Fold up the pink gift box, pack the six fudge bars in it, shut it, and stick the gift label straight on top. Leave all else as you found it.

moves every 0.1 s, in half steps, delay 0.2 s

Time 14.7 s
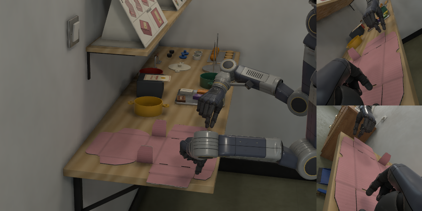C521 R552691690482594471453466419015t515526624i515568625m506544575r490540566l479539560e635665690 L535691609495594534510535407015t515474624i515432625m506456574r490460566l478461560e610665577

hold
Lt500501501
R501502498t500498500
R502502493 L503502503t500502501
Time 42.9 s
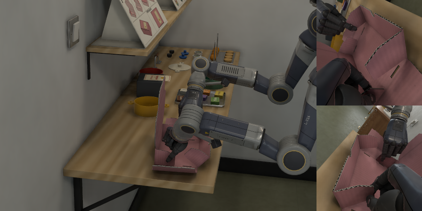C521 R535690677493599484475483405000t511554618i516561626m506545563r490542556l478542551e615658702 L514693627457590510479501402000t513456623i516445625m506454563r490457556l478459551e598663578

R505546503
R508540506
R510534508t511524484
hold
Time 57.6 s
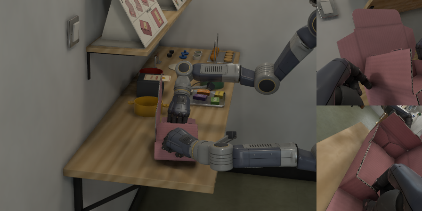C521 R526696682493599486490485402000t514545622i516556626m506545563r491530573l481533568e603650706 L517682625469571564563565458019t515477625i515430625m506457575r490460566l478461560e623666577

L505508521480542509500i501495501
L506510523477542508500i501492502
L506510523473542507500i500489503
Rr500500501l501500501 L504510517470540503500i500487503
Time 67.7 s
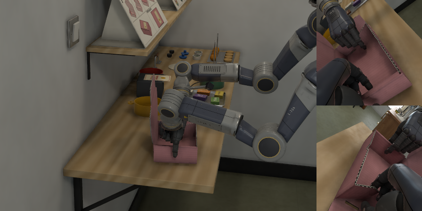C521 R526696683495599486491486401002t516538622i515566626m506543575r490540566l479539559e602649706 L519688636500600502495502400015t515474624i515432625m506457571r490459563l479460557e583656584

R505472503m500500499 L512500573494480499500r500500502l500500502
R504452501t501505500i500501500 L513542579496478501500
R505426503498504499500t502518500 L512572555498484500500l501500501
R500422516495514495500t502519499 L511604526500492498500t501492500
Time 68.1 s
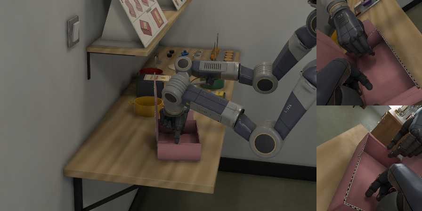C521 R526691684495599487491486401032t513507625i515564625m506544575r490540566l479539559e602649707 L520682648499600501506501400018t515478624i515432625m506456574r490459565l478461559e582655587

R496508501500500500500t501514499 L496504499500500500500t504486500i500495500
R490546492t500506499 L493502496503502497500t507478500
Lt509474500
L493504498t507482498
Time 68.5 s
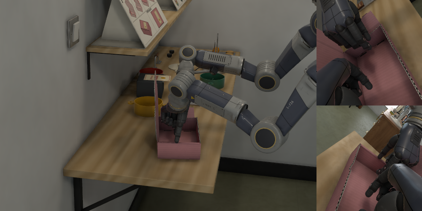C521 R528684684495599486489486402012t515527625i516565625m506544575r490540566l479539559e602648708 L520683653497600494512495401037t509495624i516429625m506456574r490459566l479461559e582654591

Lt501498500
Lt499500500
Lt498504501
Lt499501501i499501500
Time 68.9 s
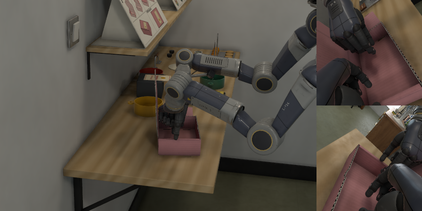C521 R526685684495599486490486402011t515528624i516565625m506544575r490540566l479539559e602649708 L519683653498600498512499401016t516473624i516427625m506456574r490459566l479461559e582655590

R500486498 L499496496i500502500
R501464498 L501484496t500490498i501511498m500500499r500500499l500500499
R502460500 L511484485502508500500t501478493i503523494m500500497r500500497l500500497
R502472501 L520494474504516499500t500503500i499500500m500500501r500500501l500500501
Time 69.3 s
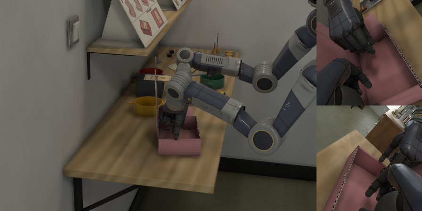C521 R526683684495599486490486402011t515528624i516565625m506544575r490540566l479539559e602649708 L519682653498600499512499401017t515474624i515428625m506456574r490459566l479461559e582655590

R503474520497512495500 L520520474503516497500l500500501
R504470549496528491500 L515544484503512497500i498488503m500500502r500500502
R503466571493540487500 L508552492
R505464579490546486500 L503544497500502500500
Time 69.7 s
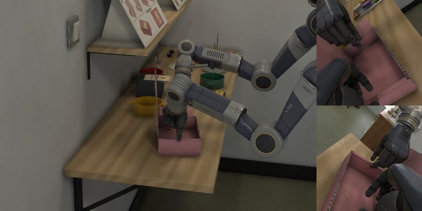C521 R527676687496599485483485403011t515528624i516565625m506544575r490540566l479539559e602647709 L522683649499600502502502400013t515472624i515433625m506456574r490459566l479461559e583656588

R505464577492544485500 L502526500
R505468569493538487500
R505478544496526493500 L503504497
R502492516
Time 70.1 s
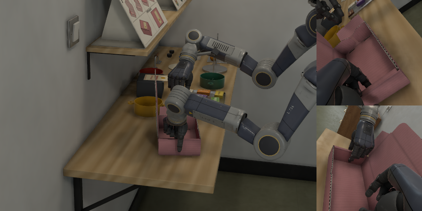C521 R528667706501598479448482416011t515528624i516565625m506544575r490540566l479539559e605646715 L523691649499600502500502400017t515475624i515431625m507456573r490459566l479461559e586657587

R500498500 Lm499500502
hold
R501498498500500500500
Lm500500503
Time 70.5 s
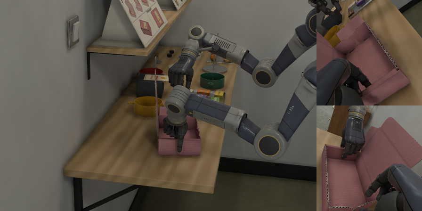C521 R528666708501598478444483419011t515528624i516565625m506544575r490540566l479539559e605646715 L523691649499600502500502400017t515475624i515431625m506457573r490459566l479461559e586657587

R503498497
R505498495
hold
R501498498
hold
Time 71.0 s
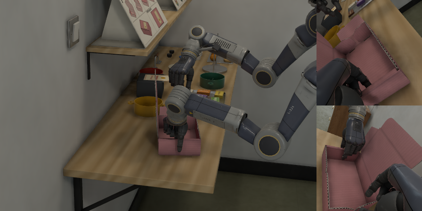C521 R528666708501598478444482419011t515528624i516565625m506544575r490540566l479539559e605646715 L523691649499600502500502400017t515475624i515431625m506457574r490459566l479461559e586657587

hold
Lt500497500i500503500m500500502
Lt500496500i500504500m500500501
Lt500496500i500504500
Lt500496500i500504500
Lt500497500i500504500
Lt499497500i500505500
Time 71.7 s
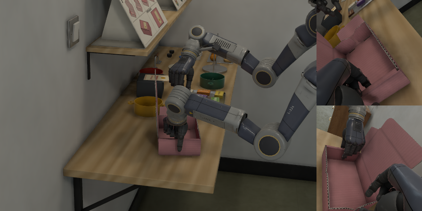C521 R528666708501598478444482419011t515528624i516565625m506544575r490540566l479539559e605646715 L523691649499600502500502400012t515472624i515434625m506457573r490459566l479461559e586657587

Lt499497500i500505500
Lt500497500i501505500
Lt500496500i500505500
Lt500496500i500502500
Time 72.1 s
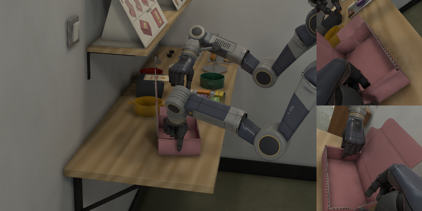C521 R528666708501598478444482419011t515528624i516565625m506544575r490540566l479539559e605646715 L523691649499600502500502400005t515468624i515439625m506457573r490459566l479461559e586657587

Lt500496500i500500499
Lt500496500i500500499
Lt500498499i501505499
Lt501491497i502513497m500500499r500500498l500500499
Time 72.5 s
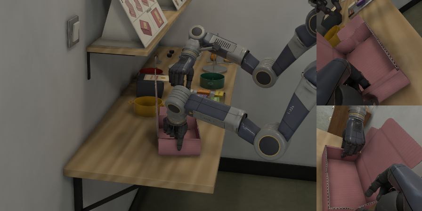C521 R528666708501598478444482419011t515528624i516565625m506544575r490540566l479539559e605646715 L523691649499600502500502400000t515464624i516441626m506457573r490459566l479461559e586657587

Lt502484494i504519493m500500497r500500497l501500497
Lt502482493i503520492m500500497r500500497
Lt502481493m500500497r500500497l501499497
Li503519492m500500497r500500497
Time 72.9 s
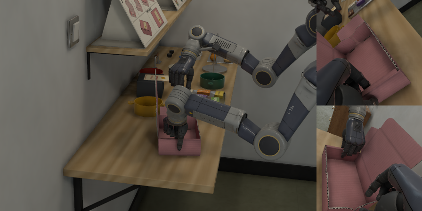C521 R528666708501598478444482419011t515528624i516565625m506544575r490540566l479539559e605646715 L523691649499600502500502400000t515463624i517444626m506457572r490459564l479461558e586657587

L501502498m500500497r500500497l500500498
Lm500500497r500500497l500500498
L503502497500502500500
Lm500500497r500499497l500499498
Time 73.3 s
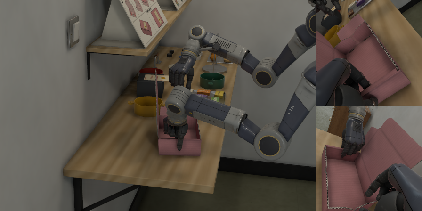C521 R528666708501598478444482419011t515528624i516565625m506544575r490540566l479539559e605646715 L523691649499600502500502400000t515463624i518444625m506457568r490459561l479460555e586657587

hold
L501504496
L500504490500502500500m500499498r500499498l500499499
L498502482500504500500
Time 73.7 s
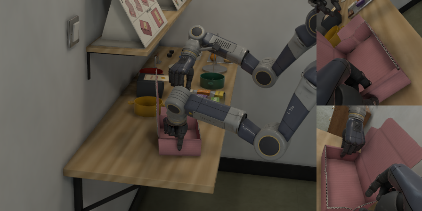C521 R528666708501598478444482419011t515528624i516565625m506544575r490540566l479539559e605646715 L523691648499600502500502400000t516462624i519444626m506457565r490459558l479459552e586657587

L494504475500506500500
L490504467498508500500
L488504462498510499500
L488504460500510498500t504482493m500499500r499499500l500500499
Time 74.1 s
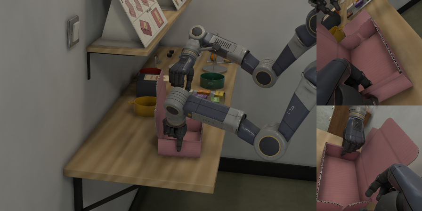C521 R528666708501598478444482419011t515528624i516565625m506544575r490540566l479539559e605646715 L522691646499600503497503400000t515462624i519444626m506456563r490458556l478458551e585657586

L488504458500510500500
L488504460498510500500
L488504462498510500500
L490504467498508500500
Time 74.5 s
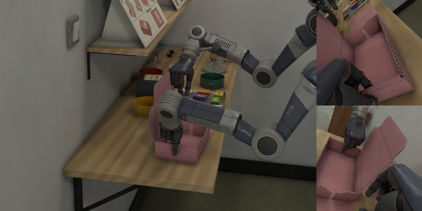C521 R528666708501598478444482419011t515528624i516565625m506544575r490540566l479539559e605646715 L518691637499600503489503401000t515462624i519444626m506455563r490457556l478458551e582655584

L493504471500506500500
L495504479500506500500
L498506484t505482493
L500506492
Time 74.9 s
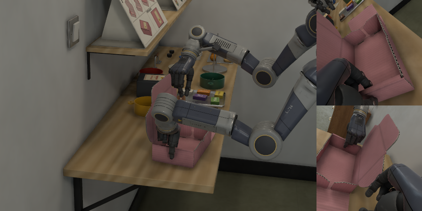C521 R528666708501598478444482419011t515528624i516565625m506544575r490540566l479539559e605646715 L516691632499600503484503401000t515462624i519444626m506455563r490457556l478458551e580654583

L501504496498500499500
hold
hold
L503504495498498500500t506482493
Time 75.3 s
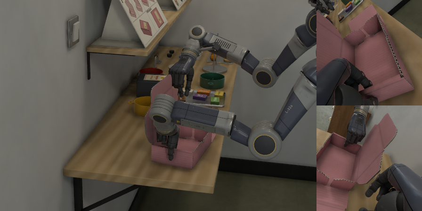C521 R528666708501598478444482419011t515528624i516565625m506544575r490540566l479539559e605646715 L516691630499600503482503402000t515462624i519444626m506455563r490457556l478458551e579654582

L503504495498494500500
L503506495500490500500
L503504495500486500500
L503504495500484498500
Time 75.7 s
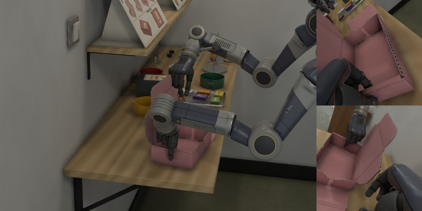C521 R528666708501598478444482419011t515528624i516565625m506544575r490540566l479539559e605646715 L516691630499600502484502401000t516462624i519444626m506455563r490457556l478458551e580654582

L501504496500484498500
L501504498498488500500t508482493
L503504497498492500500
hold
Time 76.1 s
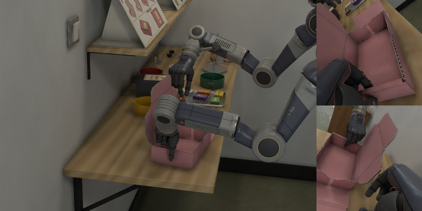C521 R528666708501598478444482419011t515528624i516565625m506544575r490540566l479539559e605646715 L516691630500600503495503400000t515462624i519444626m506455563r490457556l478458551e582656582

hold
R510504500497514497500 Lt507486495i500516493
R521508501492528494500 Lt502495498i499505498
R525510502490534494500 Lt500501500i500499500
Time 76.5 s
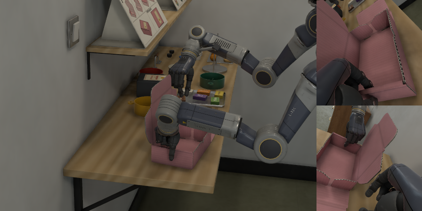C521 R528666708501598478444482419011t515528624i516565625m506544575r490540566l479539559e605646715 L516691630499600502498502400000t515462624i519444626m506455563r490457556l478458551e583656582

R526510504490532494500 Lt501502500i501498500
R524510504490532494500 L505498497500502500500t501503500i501497500
R523510502490534494500 L508488498500508500500t501504500i501497500
R525510502492532494500 L508470500502512500500t500511500i498490500m500501505r500502503l501501504
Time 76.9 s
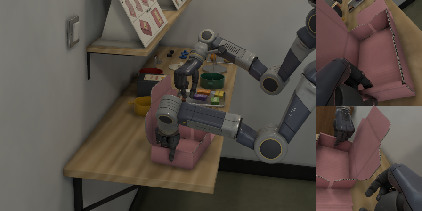C521 R533668708500596472426481435011t515528624i516565625m506544575r490540566l479539559e613653711 L516691630499600502498502400001t514464624i519441626m506455563r490457556l478458551e584656582

R528512503492532494500 L506454499504512501500t500509501i497492500m500502507r500502506l500501503
R526512506490532494500 L503446497504514501500m500502507r500500505l501502505
R524514504488532493500 L504448499504514499500t500502500i498499499m500500506r500500503l500501503
R522518505486530493500 L506460507500512500500m500500505r500500502
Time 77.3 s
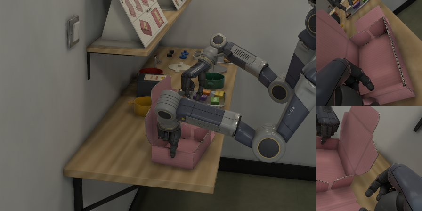C521 R538671709496594466412481457011t515528624i516565625m506544575r490540566l479539559e621659704 L517686629500600504490504401013t515473624i518433626m506456567r490459559l478459553e582655582

R520520505484530496500 L510476516496508501500i499500500m500500502r500500502l500500502
R518522506483528496500 L522490540496506501500m500500502r500500502
R516526506478526495500 L531504560496502501500r500500502l501500502
R513530509476526496500 L532518562
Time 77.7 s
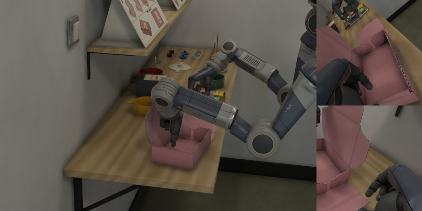C521 R542675710491590457403482481011t515528624i516565625m506544575r490540566l479539559e628663697 L518677631500600504482504402015t515475624i516432625m506457573r490459563l478460557e578653583

R510532508477524498500 L526532553r500501501l501500501
R510536506477524498500 L517550535r500501501l500500501
R509540502477524498500 L508564517
R505546497479522499500 L503566505
